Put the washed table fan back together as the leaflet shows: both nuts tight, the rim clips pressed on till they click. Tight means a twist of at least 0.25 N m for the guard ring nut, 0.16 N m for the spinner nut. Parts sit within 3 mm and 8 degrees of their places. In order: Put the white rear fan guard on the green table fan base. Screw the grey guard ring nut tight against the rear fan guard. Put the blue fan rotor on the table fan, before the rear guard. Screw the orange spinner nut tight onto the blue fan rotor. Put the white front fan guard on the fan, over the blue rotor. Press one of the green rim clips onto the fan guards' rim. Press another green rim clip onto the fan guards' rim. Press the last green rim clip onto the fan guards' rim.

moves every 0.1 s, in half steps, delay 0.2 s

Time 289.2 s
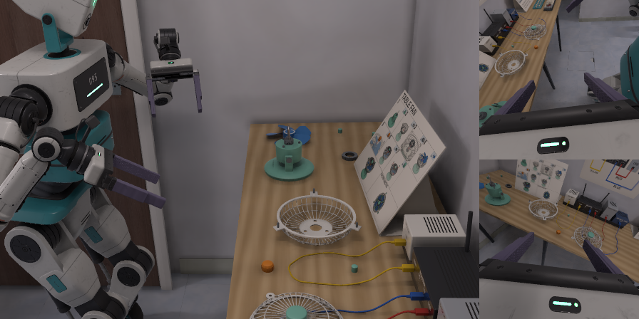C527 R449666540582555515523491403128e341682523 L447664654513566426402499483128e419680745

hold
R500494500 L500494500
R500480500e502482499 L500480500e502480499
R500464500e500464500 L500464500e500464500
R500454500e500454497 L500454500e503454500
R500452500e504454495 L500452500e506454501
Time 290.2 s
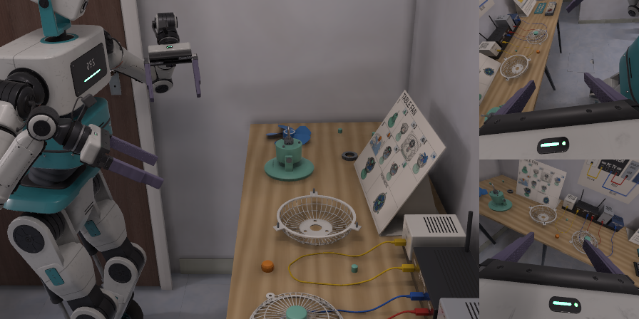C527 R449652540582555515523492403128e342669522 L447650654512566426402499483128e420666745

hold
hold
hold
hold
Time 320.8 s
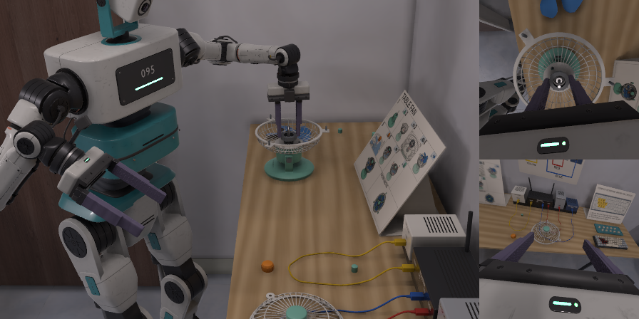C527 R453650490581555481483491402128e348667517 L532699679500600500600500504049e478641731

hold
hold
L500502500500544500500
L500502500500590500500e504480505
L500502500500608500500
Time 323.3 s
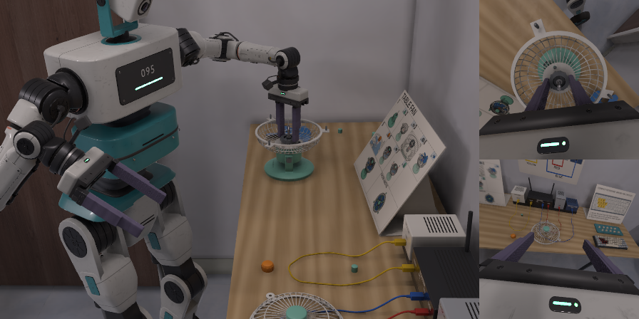C527 R453650490581555481483491402128e348667517 L532700679500600500443500582050e478637732

L502502503502608499500e499514496
L502502503502608499500
L502502503500600500514
L501502502500562500510
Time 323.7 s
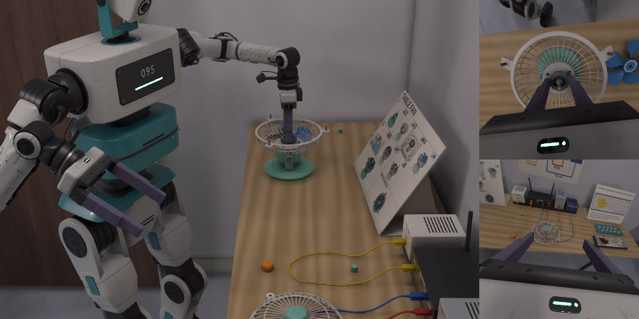C527 R453650490581555481483492402128e348667517 L532701679500600500522500598050e478638732

L501502502502522499500
hold
L502500499500492500500
L502498499500452500500
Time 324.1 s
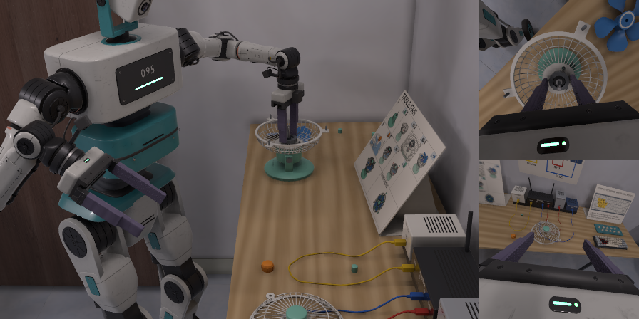C527 R453650490581555481483491402128e348667517 L532701680500600500557500582064e478637732

L500498500500410500500
L500500500500390500500
L500500500500388500500
L500500500500388500500
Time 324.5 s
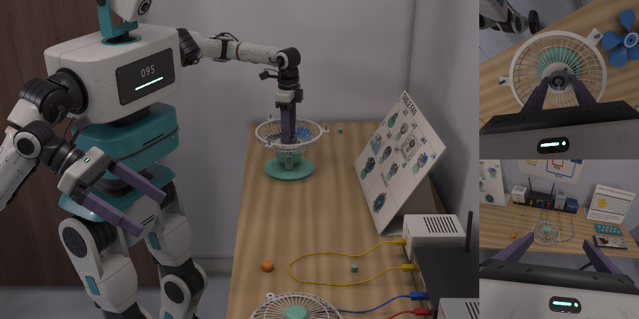C527 R453650490581555481483491402128e348667517 L532701679500600500514500599060e478639731

L500500500500388500500e498512497
L500500500500388500500
L499500498500388500500
L499500498500388500500
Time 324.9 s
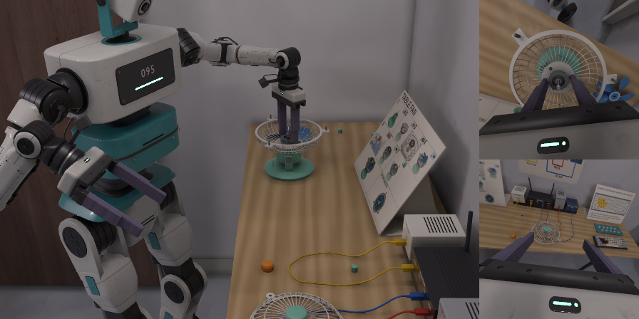C527 R453650490581555481483491402128e348667517 L532701680500600500434500575060e478642730

L500500500502388499500
L501500502502388499500e501496502
L500500500500388500500
L500500500500388500500e499506498
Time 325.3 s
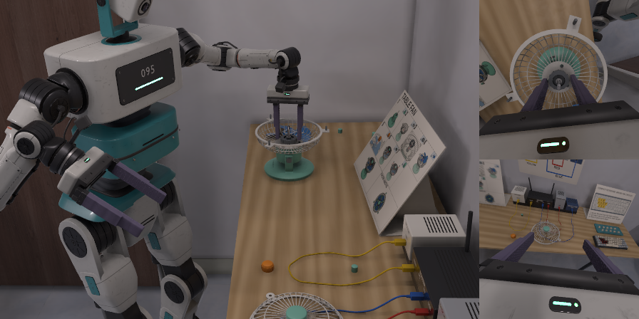C527 R453650490581555481483491402128e348667517 L532701679500600501400500500060e478645729

L500500500499388498500e498496501
L500500500499388498500
L500500500500388500500e500502500
L502500499500388500500e504492502
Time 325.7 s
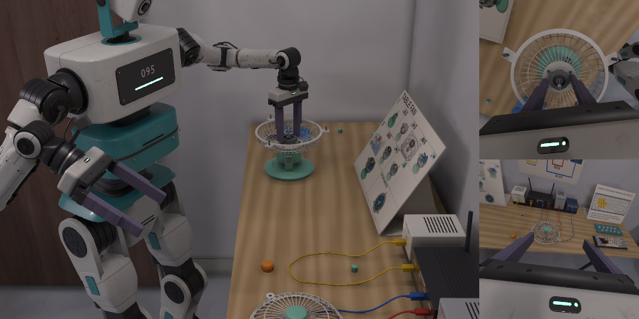C527 R453650490581555481483491402128e348667517 L532701680500600500435500424060e477645729

L500500500500388500500
L500500500500388500500e499502498
L499500498500388500500e501494502
L500500500500388500500
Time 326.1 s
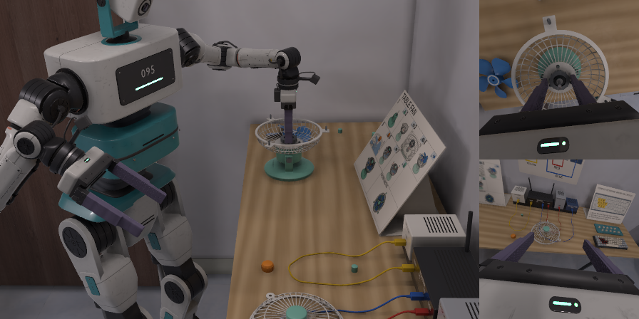C527 R453650490581555481483491402128e348667517 L532701679500600500515500401060e477645729

L500500500500394500478e499506498
L500500500500434500500
hold
hold
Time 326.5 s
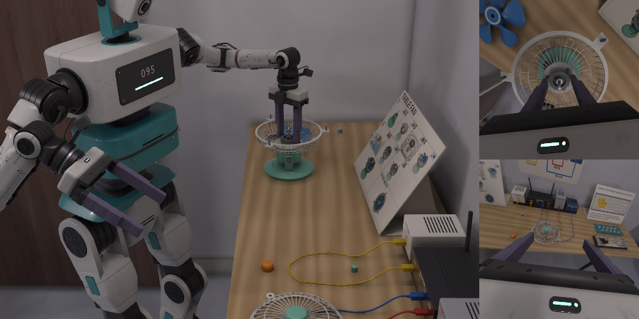C527 R453650490581555481483491402128e348667517 L532701679500600500581500441060e477646729

hold
hold
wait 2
L498500501501546502500
L498500501501594502500e506476508
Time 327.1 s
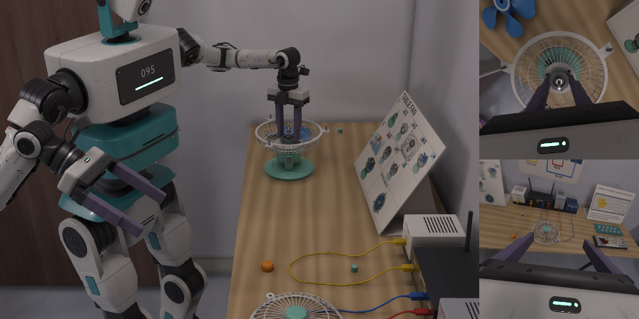C527 R453650490581555481483491402128e348667517 L532701679500600500583500444050e477646729

L498500501500612500500
L498500501500612500500
L498500501501612502500
L498500501501614502500
